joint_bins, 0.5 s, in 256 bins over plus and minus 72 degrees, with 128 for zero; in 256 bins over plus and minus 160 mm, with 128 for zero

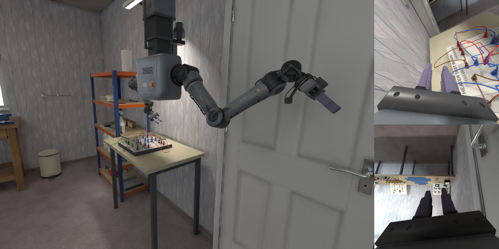R joints -8 45 78 91 -10 -85 18, 123 -934 1287, -6 -77 -63, 98 7 -18, 25. L joints 33 83 -77 71 -53 70 135, 290 490 1001, 10 -88 -46, -82 18 -54, 25. Torso joints 578. Base. Camera -686 -1102 1355, 63 75 -20, 77 -64 2

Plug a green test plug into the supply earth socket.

128 128 128 128 128 128 128 69 137 110 117 95 122 113 159 69 128 128 128 128
